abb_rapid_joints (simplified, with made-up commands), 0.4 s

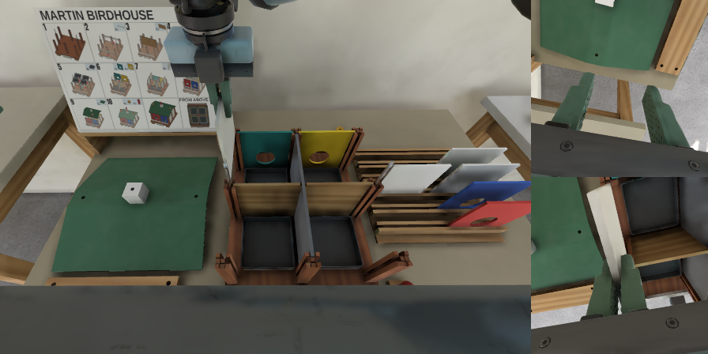R joints 146 -5 -113 71 -52 79 65, 496 73 1062, 0 0 -100, 1 -100 0, 5. L joints 146 72 -99 107 -75 107 -52, 424 410 1103, -1 1 -100, -100 -2 1, 50. Torso joints 420. Base. Head 0 56. Camera 178 0 1316, 57 0 -82, 0 -100 0
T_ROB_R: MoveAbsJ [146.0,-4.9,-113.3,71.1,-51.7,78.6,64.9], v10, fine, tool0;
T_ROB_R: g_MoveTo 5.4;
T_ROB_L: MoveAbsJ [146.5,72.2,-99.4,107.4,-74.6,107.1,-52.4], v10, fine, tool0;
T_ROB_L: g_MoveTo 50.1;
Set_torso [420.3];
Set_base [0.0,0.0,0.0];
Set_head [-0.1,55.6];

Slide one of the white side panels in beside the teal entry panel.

T_ROB_R: MoveAbsJ [145.6,-5.4,-115.8,72.3,-51.2,75.6,64.9], v50, fine, tool0;
T_ROB_R: g_MoveTo 0.3;
T_ROB_L: MoveAbsJ [146.4,72.1,-99.5,107.4,-74.6,107.0,-52.4], v10, fine, tool0;
Set_base [-0.1,-0.1,0.0];
